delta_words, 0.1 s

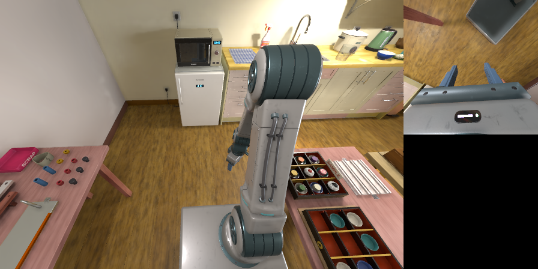R 170 669 383, 0 100 -1, -68 0 -73, 64. Base. Camera 1570, 0 75 66, 100 0 0

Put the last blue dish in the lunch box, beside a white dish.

R near 1 tipaway 0 B454500498
